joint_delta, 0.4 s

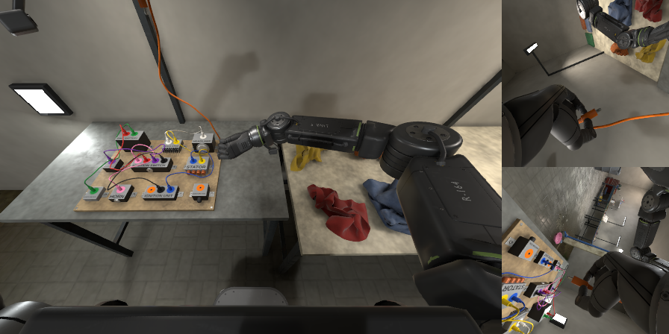R joints 86 26 -101 86 -19 35 23, 525 99 238, 49 76 -44, -83 55 3, 1, tips 15 29 90, 15 47 91, 5 37 53, -9 35 47, -18 35 43. L joints 130 63 -89 110 101 -45 -54, 523 179 596, 93 -2 -37, 0 100 -6, 2, tips 16 -29 90, 15 -48 91, 6 -38 53, -8 -36 47, -19 -36 42. Torso joints 821. Base. Head 0 50. Camera 131 1 621, 64 0 -77, 0 -100 0

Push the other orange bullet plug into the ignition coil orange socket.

R500497499498500500501499t502515492i503486492m500500499r500500500l500500500 L499502500499502500496498t500494497i501506497m500500501r500500500l500500500 B501503503 E499500
